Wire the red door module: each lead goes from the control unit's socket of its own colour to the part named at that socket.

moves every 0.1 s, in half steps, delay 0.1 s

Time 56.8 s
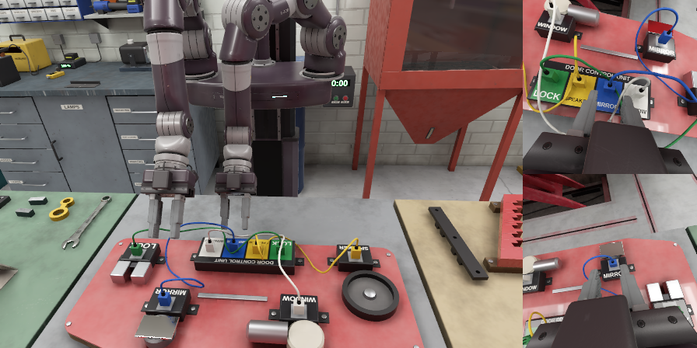C532 R445612369494570429401501510032e447508440 L474632398493571429401500510038e488523448

hold
hold
L502498500
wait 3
L502508492499502506495
L504516483497504512500
L503518478498504510500
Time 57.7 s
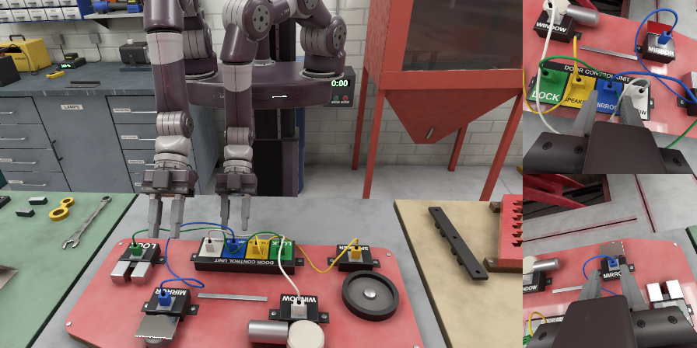C532 R445612369494570429401501510032e447508440 L475634396490570429401497511033e490526446

L501516480
L499514485
L497512487
hold
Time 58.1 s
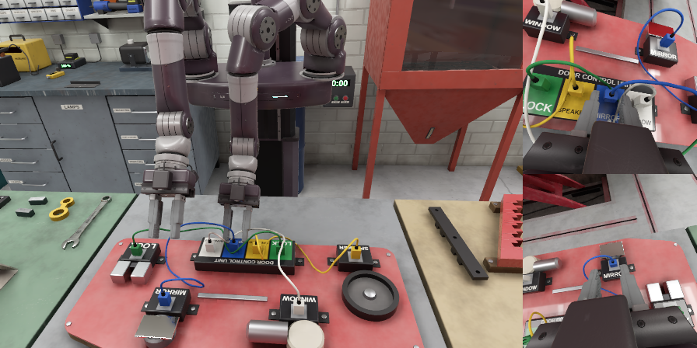C532 R445612369493570429401501510032e447508440 L474637392487569429401495512033e492530443

L500500498
hold
L501498502500500500494
hold
